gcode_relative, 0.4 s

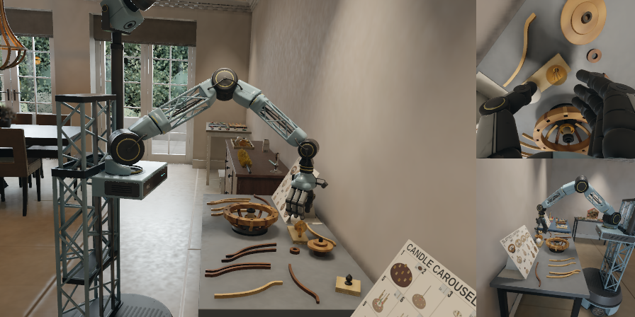R 813 118 142, -2 0 -100, -57 -82 1, 71, tips 0 -48 176, 30 46 178, 0 46 178, -30 46 178. Base. Camera 655 -1475 674, -8 98 -20, 99 10 5

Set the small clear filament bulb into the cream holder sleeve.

G91 G1 X3.5 Y-1.1 Z-9.2 A0.2 B0.0 C0.4 S71.8
